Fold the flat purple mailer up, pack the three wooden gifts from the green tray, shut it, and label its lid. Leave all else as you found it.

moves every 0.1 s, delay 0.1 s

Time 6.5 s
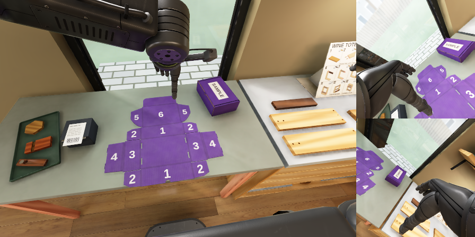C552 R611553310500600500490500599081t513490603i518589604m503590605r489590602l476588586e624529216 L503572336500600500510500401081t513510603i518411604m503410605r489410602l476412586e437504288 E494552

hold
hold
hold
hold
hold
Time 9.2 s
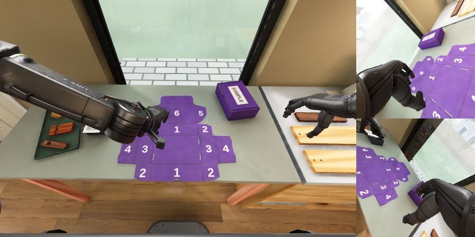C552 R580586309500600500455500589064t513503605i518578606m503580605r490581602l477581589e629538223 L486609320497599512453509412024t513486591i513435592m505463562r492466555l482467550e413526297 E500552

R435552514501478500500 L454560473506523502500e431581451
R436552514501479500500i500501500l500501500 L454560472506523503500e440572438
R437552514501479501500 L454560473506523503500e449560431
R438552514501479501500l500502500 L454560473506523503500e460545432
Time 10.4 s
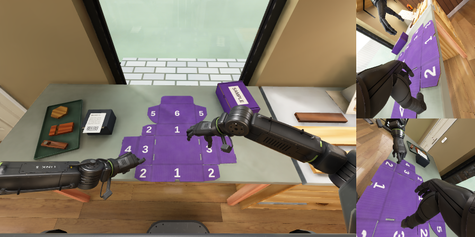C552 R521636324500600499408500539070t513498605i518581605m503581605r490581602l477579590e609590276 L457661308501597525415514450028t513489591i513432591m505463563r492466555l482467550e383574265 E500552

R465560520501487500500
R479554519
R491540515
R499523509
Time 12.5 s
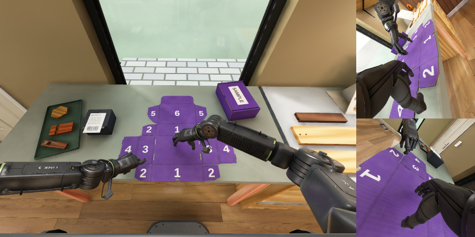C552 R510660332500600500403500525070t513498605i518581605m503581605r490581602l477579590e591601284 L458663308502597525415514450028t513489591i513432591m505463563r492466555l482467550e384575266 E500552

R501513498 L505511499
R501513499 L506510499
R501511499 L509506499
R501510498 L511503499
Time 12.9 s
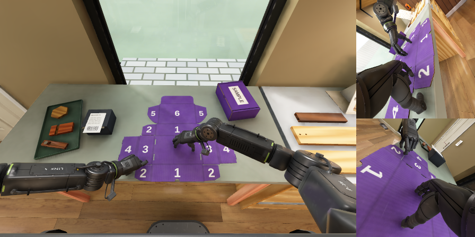C552 R510663332499600500403499525070t513498605i518581605m504580605r490581602l477579590e590603283 L459666308501597525414514450028t513489591i513432591m505463563r492466555l482467550e385578267 E500552

R501510498500499500500 L512502499
L512502500
Rm500502501 L510502500
R503510499499500500500 L508501500
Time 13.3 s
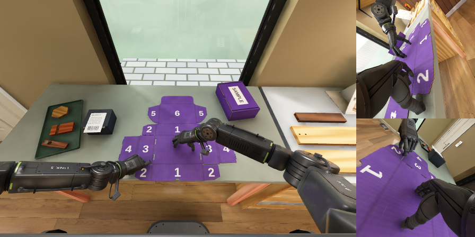C552 R510664333499600501403499525071t512496604i518581605m503579604r490581602l477579590e589603284 L462667309501597525414513450029t511489591i513432591m505463563r492466555l482467550e387580270 E500552

Rt500502500m501504502 L507500501t504499500
Rt500503500 L506499501
Rm501505502 L505497501t506498499
Rt500504501 L505496501500500499500
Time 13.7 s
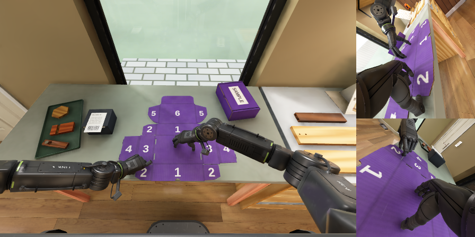C552 R510664333499600501403499525071t513496604i518581605m503579604r490581602l477579590e590603284 L464666309500597525414513450031t510491591i513432591m505463563r492466555l482467550e388580271 E500552

Rm500506502 L505494501500500497500t507497499
L505491500500500495500t507496498
Rt500505501 L506488500500500493500
Rm500507502 L507485499500500492500t507495497
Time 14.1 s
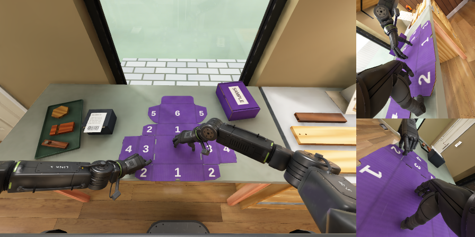C552 R510663333499600501403499525071t513496604i518581605m504579605r490581602l477579590e590603284 L464665309503597525414515450031t511492592i513432591m505463563r492466555l482467550e388579270 E500552

R503510498 L508482499500499489500t507494497
Rt499505501m500508502 L510480499500499487500t507494496
Rt499506501 L513477500499500483500t507493496
Rm500509502 L517476500498501482500t508493496
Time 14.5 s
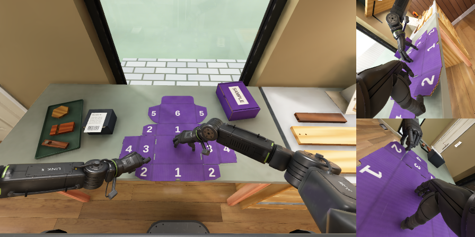C552 R510663333498600501403498525071t513496604i518581605m504579605r490581602l477580590e591603284 L465659309514596525417525450031t511491591i513432591m505463563r492466555l482467550e385578265 E500552

L521477501496501483500t507495497
Rt500506501m500509501 L527480502493502485500
Rm500509501 L532486503492503489500t506500498
L532490504492503492500t502502499
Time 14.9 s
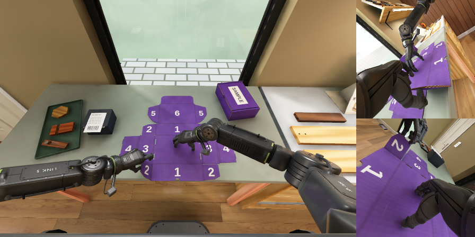C552 R510663333498600501403498525069t512499605i518581605m503581606r490581602l477580590e590603284 L471652309531593520421536450023t518483588i513432591m505463563r492466555l482467550e383579261 E500552

Rt500504500m500508500 L532497503492504495500t501504500
L533504503492504498500t498504500
Rt500503500 L533509503493503505500t497505500e527492550
L532513502495502512500t498505500e536484560
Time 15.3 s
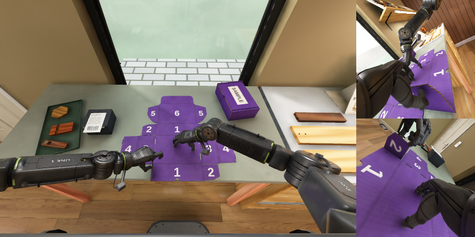C552 R510663333499600501403498525070t513499604i518581605m504581605r490581602l477580590e589603284 L481652309536593510421536450026t518486589i513432591m505463563r492466555l482467550e387580270 E500552

L529516502497501518500t497504499
Rm499508500 L525520501499500520500t497503499
L520522501500500518500t497502499
Rt499503500 L516522501501500513500t497502499
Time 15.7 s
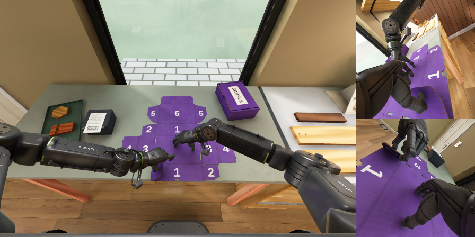C552 R510664333499600501403498525070t513498604i518581605m504581605r490581602l477580590e589603284 L490657309520598507416521450029t514489590i513432591m505463563r492466555l482467550e399576288 E500552

L512520501
Rt499503501 L509518500500500503500
Rm499508501 L506513500
L503507500
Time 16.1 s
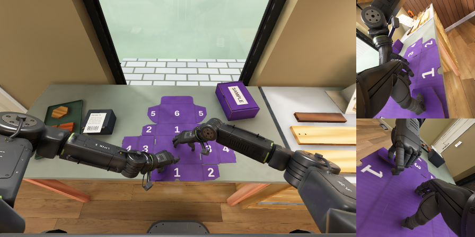C552 R510664333499600501403499525070t513498604i518581605m504581605r490581602l477581590e589603284 L494663310512599507414514450029t512490591i513432591m505463563r492466555l482467550e408578295 E500552

Rt499503501
Rm499507501
Lt501501499
Rt499502500i500499500m500504500
Rt500507501i500496501m500498500 Lt502501499
Rt500514501i500493501m500495500
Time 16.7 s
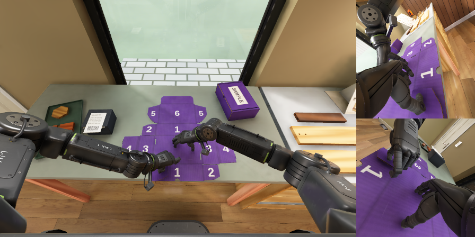C552 R510664333499600501403499525072t512498605i518581605m503584605r490581602l477581590e589603284 L494664310511599507414513450029t511489590i513432591m505463563r492466555l482467550e409579296 E500552

Rt501518501i500492501m500494501 Lt502501499
Rt500517501m500495501 Lt502501499e493512490
Rt500515501i500494501 Le487522480
Le484530472
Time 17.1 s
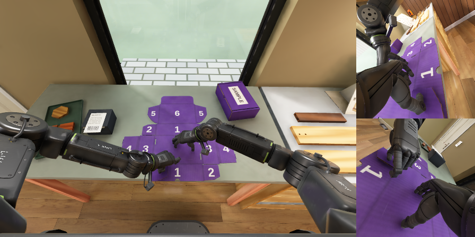C552 R510664333499600501403499525070t513498605i518578606m503583605r490581602l477581590e589603284 L494664310511599507414513450029t512489590i513432591m505463563r492466555l482467550e409579295 E500552

Rt500512501i500496501 Lt503501499e484534467
Rt500511501i500496500 Le486535464
Rt500510501i500497500m500497500 Lt503501499e488536462
Rt500509501 Le491536461
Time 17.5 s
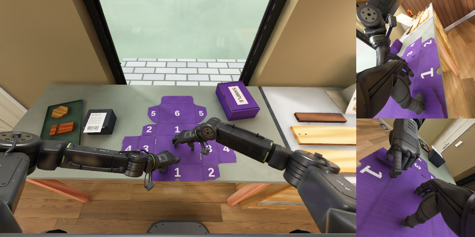C552 R510663333499600500403499525068t513500605i518577606m503583605r490581602l477581590e589603284 L495664310511599506414513450029t513489590i513432591m505463563r492466555l482467550e405588287 E500552

Ri500498500 Le495536459
Rt500507500i500499500 Le498537458
Rt500506500 Le502537456
Rt500504500i499500500 L500502500t501500500i500501500e506537455
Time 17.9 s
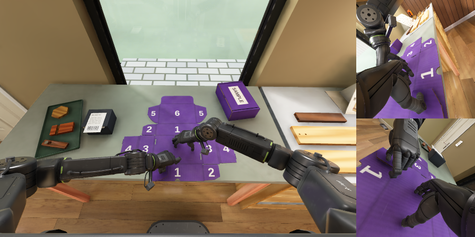C552 R510663333500600500403499525068t513499605i518578606m503583605r490581602l477581590e589603284 L495664310511599506414513450028t513489590i513432591m505463563r492466555l482467550e403598275 E500552

Rt500503500i500501500 L497498499501502500500t500496500i500505500e504526464
R502511498500500499500t500502501 L493493497502504502500
Rt500501501 L489487495503506503500t500496500i500505500
Ri500502500 L486484495503508504500t500497500i500505500
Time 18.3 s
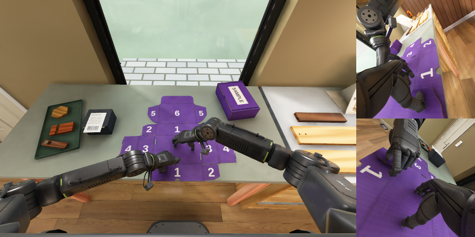C552 R509663333499600500403499525068t513499604i518578606m503583605r490581602l477581590e589603284 L494663309511599507413513452024t513486590i513436591m505463563r492466555l482467550e403607264 E500552

Rm500498501 L484484494502509504500i500505500
Rt500501500i500502500 L481485494502509504500t500498500i500505500
Rt500502500i500501500m500497501 L479486495502509504500t501498500i501505500
Rt500505500i499500500 L478488495502509504500t501496500i501505500
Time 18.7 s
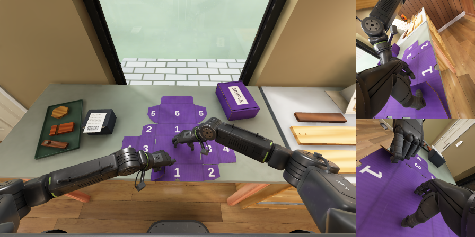C552 R509663333500600501403499525068t513499605i518578606m503582605r490581602l477581590e589603284 L489658307507599509409510460018t513483590i514442591m505463563r492466555l482467550e398602264 E500552

Rt500504500 L478491495502509504500t501496500i501505500
Rt500503500i500501500 L478495495502509504500t500496500i500505500
Rt500502500 L479497495502508504500t500496500i500505500
Ri500502500m500498501 L481499495502508504500t500496500i500505500
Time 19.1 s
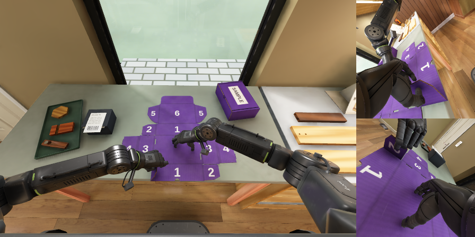C552 R509663333499600501403499525068t512499604i517578606m503582605r490581602l477581590e589603284 L482655306504599511405507470010t514479590i515448591m505463563r492466555l482467550e393595264 E500552

Rt500501501 L484501495502508504500t500496500i500505500
L487503495502509504500t500496500i500505500
L490503496501507503500t500496500i500505500
Rt500501500m500498500 L494502498t500501500i500501500
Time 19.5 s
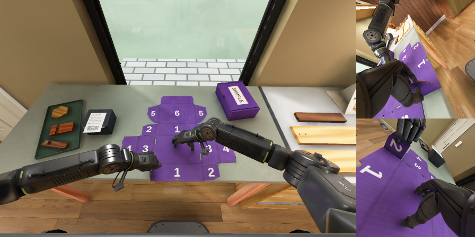C552 R509663333499600501403499525068t512499605i518578606m503582605r490581602l477581590e589603284 L476654304501599513402504478003t514474591i516454592m506463562r492466555l482467550e389591263 E500552

Rt500504500i500501500m500497500 L497502498500502501500t501498498i501502498m500500499l501500499
Rt500507500i500499500 L499502497t502493496i502506495m500500497r500500498l501500498
Rt500506501i500499500 L500502497t502487494i502511493
Rt500504501i500501500 L500501497m500500497r500500497l501500498
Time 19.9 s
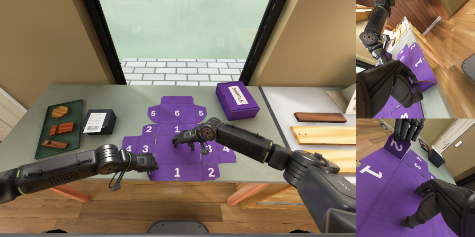C552 R509663333499600501403499525068t513499605i518578606m503582605r490581602l477581590e589603284 L474655303500599514402502482000t514472589i517458590m505463561r492466555l482467549e388590263 E500552

Rt500503501m500498501 Lt502488495i500508496l501500498
Rt500502500 Li501509495m500500497r500500498
Ri500502500 L501500500t503487494r500500498l500500498
Rt500501500 L501499502498500500500m500500497r500500498l500500498
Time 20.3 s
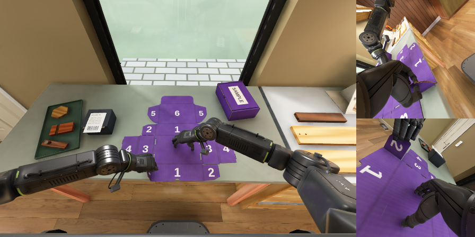C552 R509663332499600501403499525068t513499605i518577606m503581605r490581602l477581590e589603284 L474655303500599514402502483000t513471590i517459590m505462559r492467552l483467547e388589263 E500552

Rm500499500 L500497505497500500500
L500495509496500500500t503488494i502510493m500500498r500500498l500500498
L500492515495500500500
L501492519494500501500m500500498r500499498l500499499
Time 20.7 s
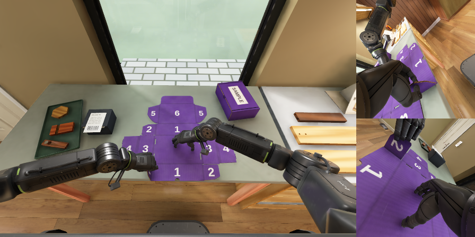C552 R509663333499600501403499525068t512499605i517578606m503582605r490581602l477581590e589603284 L474654304500599511402502483000t513471590i517459590m505462556r492467550l482467545e389589264 E500552

Rt501500500i500502500 L501492523493500501500
L502494526492500500500
L502496529492499500500
L502499530492499500500m500500499r500499499l500499499
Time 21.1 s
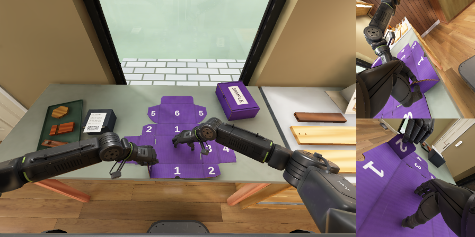C552 R509663333499600501403499525068t512499605i517578606m503582605r490581602l477581590e589603285 L475652309500600504402501483000t514471590i517459590m506462554r492466548l482466544e391588269 E500552

Rt500499500 L502502531491500500500
L503506530491500500500
L503510529491500500500
L502513527491500500500r499499500
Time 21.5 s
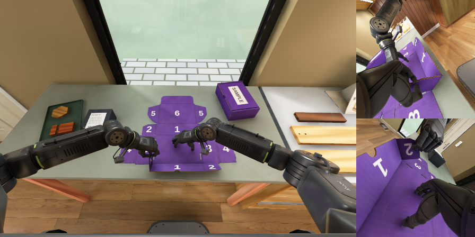C552 R509663333499600501403499525068t512499605i517578606m503581605r490581602l477581590e589603285 L475651317500600494402499483000t514471590i517459590m506462553r492465547l482465543e395589276 E500552

L501515524492500501500
L501516520493500501500
L501516516494499500500
L501514513495499500500
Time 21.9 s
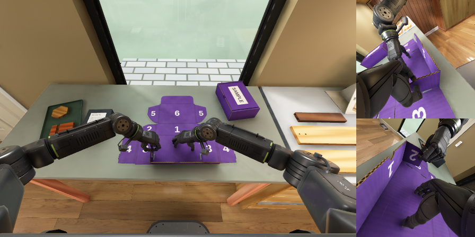C552 R509663333499600501403499525068t512499605i517578606m503581605r490581602l477581590e589603284 L475655324500599485401497483000t514471590i516459590m506462553r491464547l482465543e401591281 E500552

L500511509
L501507505498500500500
hold
L501503501
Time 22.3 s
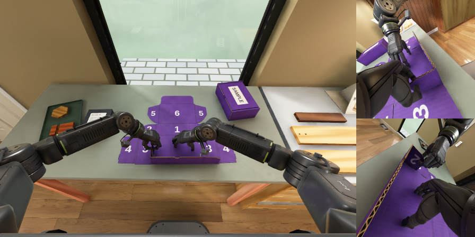C552 R509663333499600501403499525068t512499605i517578606m503581605r490581602l477581590e589603284 L475658327500598480402497483000t513471590i516459590m506462553r491464547l482465543e405593283 E500552

hold
hold
L500500501
hold
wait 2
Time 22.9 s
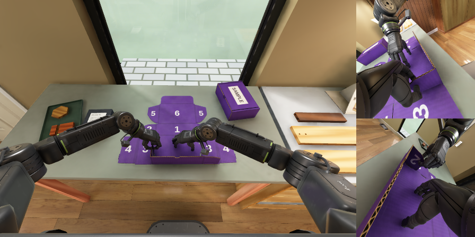C552 R509663333499600501403499525068t512499605i517578606m503581605r490581602l477581590e589603284 L475658327500598480402497483000t513471590i516459590m506462553r491464547l482465543e405593283 E500552

L500500500500500500500
Lt502489495i502511492
hold
L501501501
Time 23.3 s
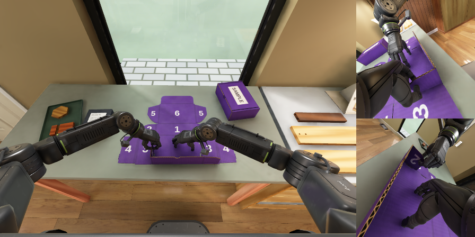C552 R509663333499600501403499525068t512499605i517578606m503581605r490581602l477581590e589603284 L475658327500598480402497483000t513471590i517459590m506462553r491464547l482465543e405593283 E500552

Lt502490496i502509493
Lt501496498i501504497
Lt500501500i500499500
hold
Lt500502500i499498501
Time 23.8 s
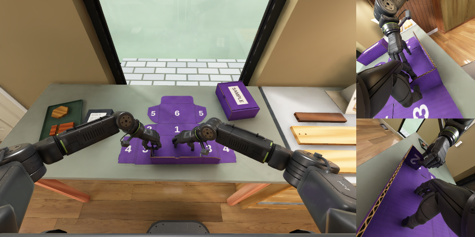C552 R509663333499600501403499525068t512499605i517578606m503581605r490581602l477581590e589603284 L475658327500598480402497483000t513471590i517459590m506462553r491464547l482465543e405593283 E500552

Lt500503500i500497501
Lt500505500i499495501m500500501
Lt499510500i498486500m500500502r500501504l501502502
Lt499513502i497482500m500501507r500501503l500501504
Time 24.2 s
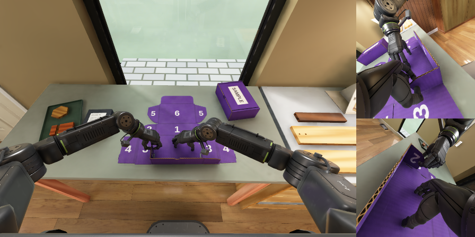C552 R509663333499600501403499525068t512499605i517578606m503581605r490581602l477581590e589603284 L475658327500598480402497483005t513476590i516454591m506462552r491464547l482465543e405593283 E500552

Lt499515503i497481500r501502504l500501503
Lt500510501m500500505r500501504l500500502
Lt500504499m500500504r500501504l500500501
L500499500t501499498r500499503l500500501
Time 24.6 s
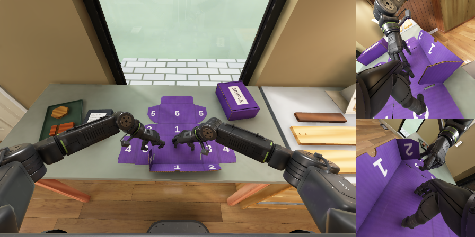C552 R509663332499600501403499525068t512499605i517578606m503581605r490581602l477581590e589603284 L475658327500598480402497483030t513491592i513434591m506463559r492466553l482467547e405593283 E500552

L500491499t500498499i500499500r500500502l500500501
L501479498m500500501l501500501
L500460498501499500500l501500501
L497444500503497500500l500500501
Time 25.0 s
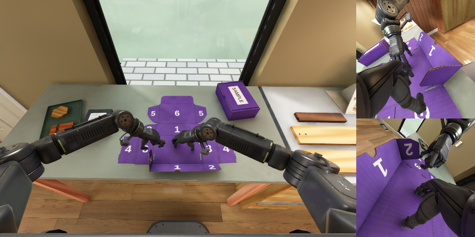C552 R509663332499600501403499525068t512499605i517578606m503581605r490581602l477581590e589603284 L475654327500598480402497483029t513489591i513433591m506463562r492466555l482467548e404592283 E500552

L490450512508493500500l500500501
L482467527515488500500l500500502
L476487540520483499500
L473499548523481499500
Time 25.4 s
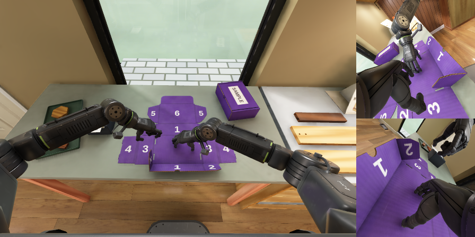C552 R509663333499600501403499525068t512499605i517578606m503581605r490581602l477581590e589603284 L472640332501600491403499474029t513489590i513433591m506463562r492467555l482467549e398586281 E500552

L472508551523480498500e492500490
L472516553523481499500
L475532550519485499500
L479548545514489500500
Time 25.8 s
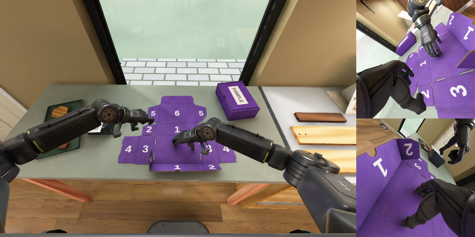C552 R509663333499600501403499525068t512499605i517578606m503581605r490581602l477581590e589603284 L463643349502599515411509455029t513489590i513433591m506463562r492467555l482467550e395586278 E500552

L485554535
L489550525
L494536515
L497521508
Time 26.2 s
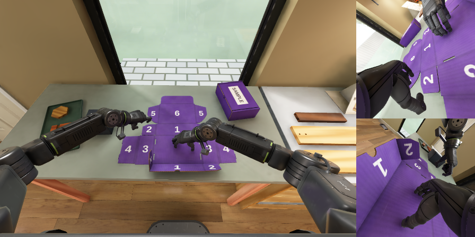C552 R509663332499600501403499525068t513499605i518578606m503581605r490581602l477581590e589603284 L458658360501597524414513450029t513489590i513433591m506463562r492467555l482467550e401592280 E500552

hold
L500504501501500500500
hold
L500501500
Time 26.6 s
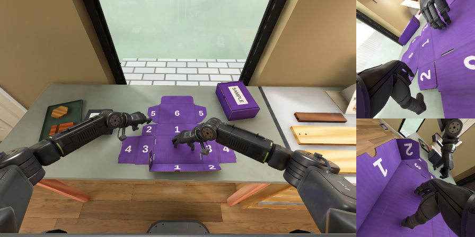C552 R509663332499600501403499525068t512499605i517578606m503581605r490581602l477581590e589603284 L458661361501597525414514450029t513489590i513433591m506463562r492467555l482467550e404594280 E500552

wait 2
L500503500
L500507501
L500511501500499500500
L501513501
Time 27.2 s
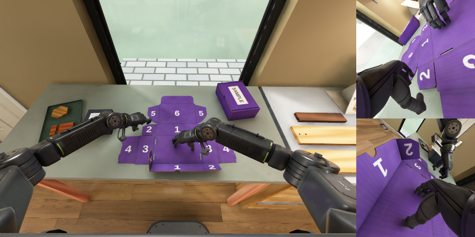C552 R509663332499600501403499525068t512499605i517578606m503581605r490581602l477581590e589603284 L458662361501597525414514450029t513489590i513433591m506463562r492467555l482467550e404595280 E500552

L502513501
L504512500
L507508500
L510505500
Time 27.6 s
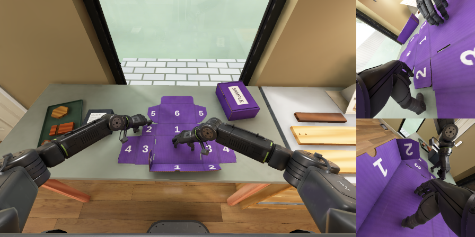C552 R509663332499600501403499525068t512499605i517578606m503581605r490581602l477581590e589603284 L458666361501597525415514450029t513489590i513433591m506463562r492467555l482467550e406597280 E500552

L512503500
L513502500t501500500
L511502500t502500500
L508502500
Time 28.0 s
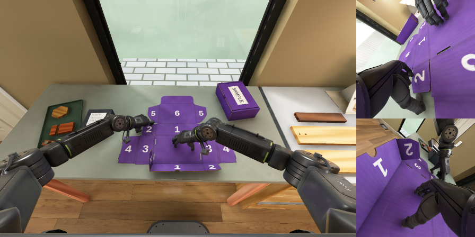C552 R509663333499600501403499525068t512499605i517578606m503581605r490581602l477581590e589603284 L461667362501597525415514449028t511489590i513433591m506463562r492467555l482467550e408598282 E500552

L507501500
L506500500t504499500
L505498500
L505497500t505498500
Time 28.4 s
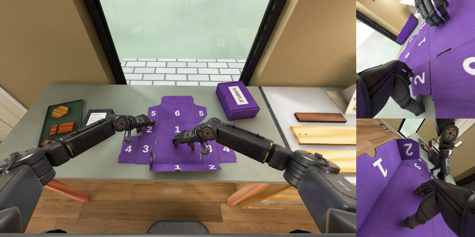C552 R510663333499600501403499525068t512498604i517577606m503581605r490581602l477581590e590603284 L462666362501597525415513449030t510491591i513433591m506463562r492467555l482467550e408598282 E500552

L505495500500500498500t505497499
L504493500500500496500t506496498
L505490500500500494500
L506487499500500492500t506495497
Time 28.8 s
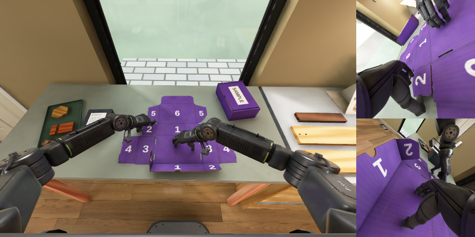C552 R510663332499600501403499525068t512498604i517577606m503580605r490581602l477581590e590603284 L463665361502597525415515450031t511491592i513433591m506463562r492467555l482467550e408597281 E500552

L507484499500500490500
L509481499500500487500t506495497
L512479500499500484500
L516477500498500482500t507495497
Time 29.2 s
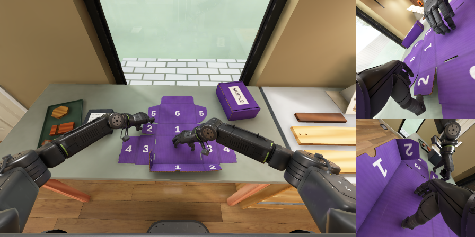C552 R510663332499600501403499525068t512498604i517577606m503580605r490581602l477581590e590603284 L463660361511596525416523450030t511490591i513433591m506463562r492467555l482467550e406597280 E500552

L521478501496501482500e504505499
L526479501494502485500
L532486502493503488500
L534491503492503491500t502501499
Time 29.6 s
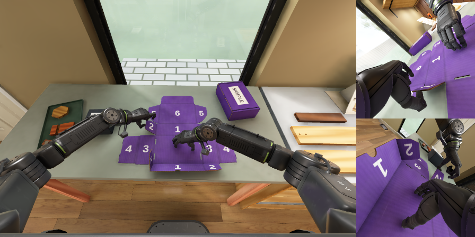C552 R510663333499600501403499525068t512499604i517577606m503581605r490581602l477581590e590603284 L468653362528593521421535450024t516485589i513433591m506463562r492467555l482467550e407598279 E500552

L533496503492503494500t500503500
L532503503492503498500
L532508502493503504500t498504500
L532512502495502511500t497504500
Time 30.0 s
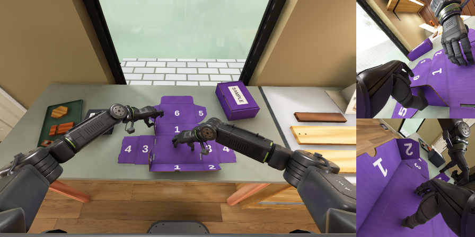C552 R509663332499600501403499525068t512499605i518578606m503581605r490581602l477581590e589603284 L478651362536592512422537450026t517486590i513433591m506463562r492467555l482467550e412599283 E500552

L531516501497501517500t497503500
L529519501499500520500t497503500
L525520501500500517500
L520521501500500512500t498501499
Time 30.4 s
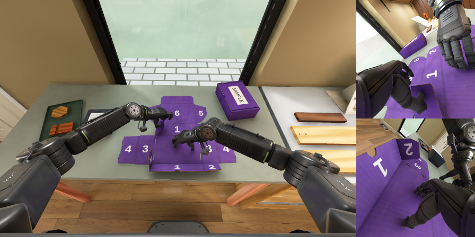C552 R509663332499600501403499525068t512499605i518578606m503581605r490581602l477581590e589603284 L488656362523597507417523449029t514489590i513433591m506463562r492467555l482467550e419597290 E500552

L515520501
L511519500
L506514500
L503509500500500501500e506500502
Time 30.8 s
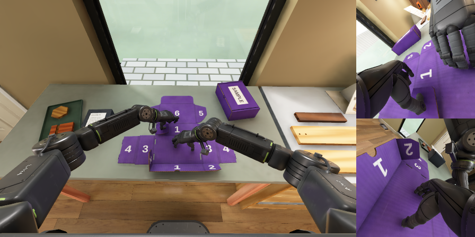C552 R509663332499600501403499525068t513499605i518578606m503581605r490581602l477581590e589603284 L493662362513599507415514450029t512489590i513433591m506463562r492467555l482467550e425597294 E500552

hold
Lt501500499
hold
hold
